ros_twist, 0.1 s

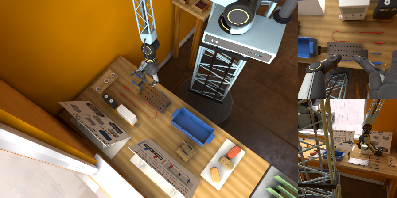R 366 -360 197, 32 6 -94, -25 -96 -14, 34, tips 0 -30 176, 30 124 157, 0 27 178, -30 125 157. Base. Camera 950 11 1526, -33 -22 -92, -43 90 -6

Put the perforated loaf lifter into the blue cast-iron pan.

twist: {linear: {x: -0.056, y: -0.199, z: -0.070}, angular: {x: 0.56, y: 0.04, z: -0.01}}
gripper: {position: 0.033}
thumb: {thumb_x: 0.000, thumb_y: 0.000, thumb_z: 0.000}
index: {index_x: 0.000, index_y: 0.000, index_z: 0.000}
middle: {middle_x: 0.000, middle_y: 0.000, middle_z: 0.000}
ring: {ring_x: 0.000, ring_y: 0.000, ring_z: 0.000}
cmd_vel: {linear: {x: 0.000, y: 0.000}, angular: {z: 0.00}}
